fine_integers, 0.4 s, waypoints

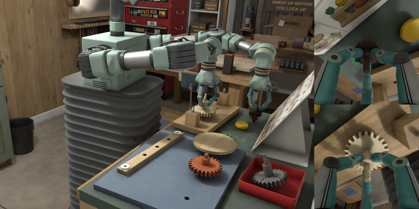R 429 48 99, 0 0 -100, -95 -30 0, 19, tips 0 -17 145, 16 9 145, -14 9 145. L 633 174 74, 0 0 -100, -20 -98 0, 19, tips 0 18 145, 15 -8 145, -16 -8 145. Base. Camera 732 -1208 565, -36 86 -35, 92 40 4
42934,4834,9873,25282,-18611,-60,1867,0,-1707,14486,1589,917,14522,-1421,857,14510,63337,17434,7375,31234,-3221,14,1935,0,1775,14549,1545,-802,14544,-1590,-814,14534,0,0,0

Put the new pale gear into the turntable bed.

42902,4714,9750,25310,-18614,-71,1771,0,989,12739,-1726,-1105,11775,1759,-1062,11824,63314,17416,7419,31242,-3219,20,380,-200,-522,13250,-306,402,13391,830,1150,12631,-16,6,4
